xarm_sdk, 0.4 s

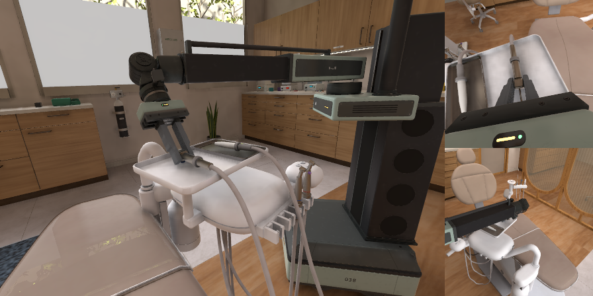R 599 651 859, -49 35 -80, 59 81 0, 23. Camera 415 1087 1016, 19 -94 -29, -98 -19 -4
arm.set_servo_cartesian([599.1, 650.9, 859.2, 179.9, -37.0, 144.1])
arm.set_gripper_position(180)

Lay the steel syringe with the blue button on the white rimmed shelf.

arm.set_servo_cartesian([599.2, 651.0, 859.9, 179.9, -37.0, 144.1])
arm.set_gripper_position(358)
